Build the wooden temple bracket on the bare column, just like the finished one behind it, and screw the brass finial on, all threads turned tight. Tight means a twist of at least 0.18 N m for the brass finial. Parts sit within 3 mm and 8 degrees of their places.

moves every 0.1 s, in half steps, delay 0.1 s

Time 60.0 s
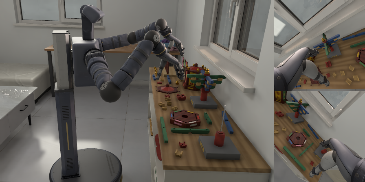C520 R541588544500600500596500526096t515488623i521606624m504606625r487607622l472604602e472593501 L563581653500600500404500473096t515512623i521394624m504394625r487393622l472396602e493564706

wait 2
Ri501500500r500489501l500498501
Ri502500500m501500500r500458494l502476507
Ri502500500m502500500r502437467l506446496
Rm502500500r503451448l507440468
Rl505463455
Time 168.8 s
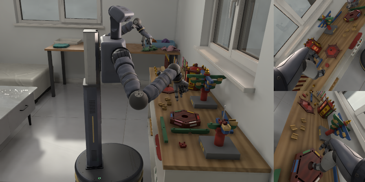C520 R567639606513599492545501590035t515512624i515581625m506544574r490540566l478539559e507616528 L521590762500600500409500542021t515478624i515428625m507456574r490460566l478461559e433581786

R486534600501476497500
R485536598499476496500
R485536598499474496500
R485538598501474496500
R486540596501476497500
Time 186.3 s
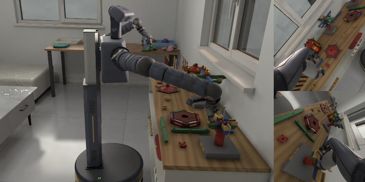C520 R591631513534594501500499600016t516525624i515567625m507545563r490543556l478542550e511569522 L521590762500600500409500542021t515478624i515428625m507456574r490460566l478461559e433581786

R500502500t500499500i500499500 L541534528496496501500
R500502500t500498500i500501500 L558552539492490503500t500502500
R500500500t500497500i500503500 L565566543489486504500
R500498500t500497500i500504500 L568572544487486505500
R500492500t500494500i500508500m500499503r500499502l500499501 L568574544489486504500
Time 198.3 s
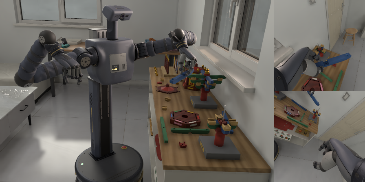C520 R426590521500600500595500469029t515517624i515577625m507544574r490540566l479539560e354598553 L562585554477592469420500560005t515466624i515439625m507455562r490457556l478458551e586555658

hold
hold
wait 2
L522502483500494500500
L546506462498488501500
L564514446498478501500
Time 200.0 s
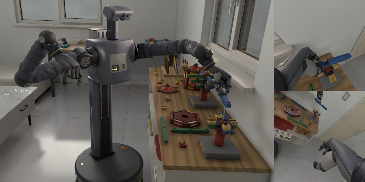C520 R425590521500600500595500469029t515517624i515577625m507544574r490540566l479539560e354598553 L604600519498590457400499502005t514466624i515439625m507455562r490457556l478458551e572564621

hold
hold
hold
hold
hold
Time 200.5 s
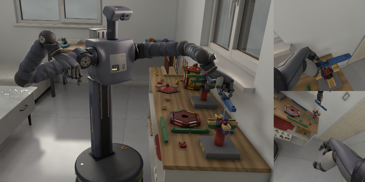C520 R425590521500600500595500469029t515517624i515577625m507544574r490540566l479539560e354598553 L605602518500590456400500500005t514466624i515439625m507455562r490457556l478458551e572564620

L497504502496492498500
L492510503495488496500
L492512503498492497500t502488496
L497512500
L500512500
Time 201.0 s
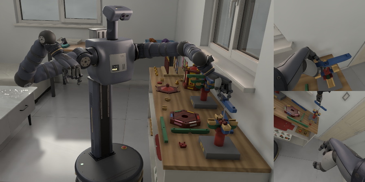C520 R425590521500600500595500469029t515517624i515577625m507544574r490540566l479539560e354598553 L604604518505589454400502494005t515466624i515439625m507455562r490457556l478458551e572565620

L500512500
hold
hold
hold
hold
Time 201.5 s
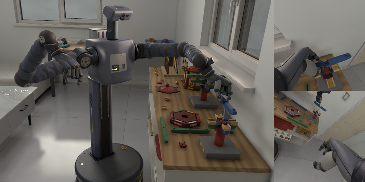C520 R425590521500600500595500469029t515517624i515577625m507544574r490540566l479539560e354598553 L604606518504589454400502494005t515466624i515439625m507455562r490457556l478458551e572566620

hold
L501506502498500501500
L501512502498502501500
L501514502
L500512500
hold
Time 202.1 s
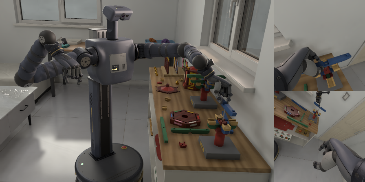C520 R426590521500600500595500469029t515517624i515577625m507544574r490540566l479539560e354598553 L604609519504588453400501495005t515466624i515439625m507455562r490457556l478458551e573568621

hold
L500500500
hold
hold
hold
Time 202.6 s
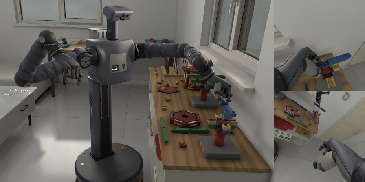C520 R426590521500600500595500469029t515517624i515577625m507544574r490540566l479539560e354598553 L604609518504588453400501495005t515466624i515439625m507455562r490457556l478458551e573568621

L500500500
hold
hold
hold
L500516500
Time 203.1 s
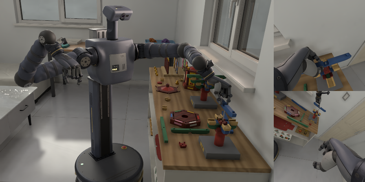C520 R426590521500600500595500469029t515517624i515577625m507544574r490540566l479539560e354598553 L604609518504588453400501495005t515466624i515439625m507455562r490457556l478458551e573568621

L500534500
L500548500
L500552500e501516502
L498550501
L498540501
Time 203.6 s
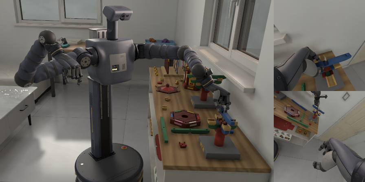C520 R426590521500600500595500469029t515517624i515577625m507544574r490540566l479539560e354598553 L604621518504588453400501495005t515466624i515439625m507455562r490457556l478458551e573573620

L501528502
L501516502
L500508500
L500506500
hold
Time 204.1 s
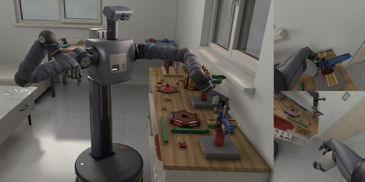C520 R426590521500600500595500469029t515517624i515577625m507544574r490540566l479539560e354598553 L604626518504588453400501495005t515466624i515439625m507455562r490457556l478458551e573575620

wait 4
L498500501t501494498i501507498
L498502501t500501500i500501500
Lt500501500i500498500
Lt500502500i500497500
L500500500t500503500i500496500
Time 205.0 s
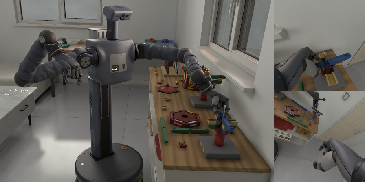C520 R425590521500600500595500469029t515517624i515577625m507544574r490540566l479539560e354598553 L604626518504588453400501495008t515469624i515436625m507455562r490457556l478458551e573576620

L500494503500502500500t500508500i500493500m500500502r500501502l500501501
L498476517501506502500t500508500m500501506r501503503l501503503
L496458538503512500500r500502506l501502505
L495450562507522500500m499500506r500501504
L489454581510530500500m499500506l500500502e546464593
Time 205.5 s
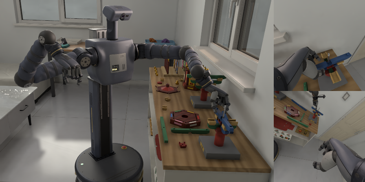C520 R425590521500600500595500469029t515517624i515577625m507544574r490540566l479539560e354598553 L603619526499590456400502505020t515477624i515429625m507456569r490460561l479461555e579571630

L488460590510534500500r500500502l500500502e542466601
L487464591512536499500m500500502
L485468592512536499500m500500502r500500502
L486470594512536499500r500500502l501500502
L486474594512536499500r500500502
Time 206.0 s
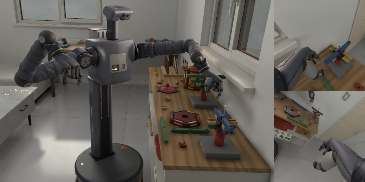C520 R425590521500600500595500469029t515517624i515577625m507544574r490540566l479539560e354598553 L599610551488594467407501536020t515477624i515429625m506456574r490460564l478461558e588565658

L486474594512536496500r500500502e507494598
L485474595511536494500l500500501e500496596
L485476595509536495500e496504596
L485478595509536495500
L485478595511536494500
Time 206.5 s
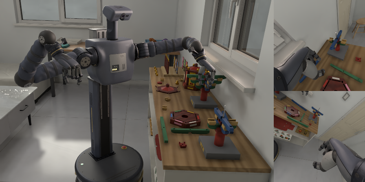C520 R425590521500600500595500469029t515517624i515577625m507544574r490540566l479539560e354598553 L595603578484597480424501565020t515477624i515429625m506456574r490460566l479461560e588566684

L485478595510536493500
L484478593510536493500
L484478593508536494500
L485480595507536492500
L485480595505534491500
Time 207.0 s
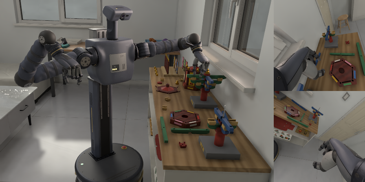C520 R425590521500600500595500469029t515517624i515577625m507544574r490540566l479539560e354598553 L590598604488599492450501587020t515477624i515429625m506456574r490460566l479461560e582573707

L483478596505534491500
L483478596505536491500
L483480596505536491500
L484480593505534491500
L485482589504532492500e465538537
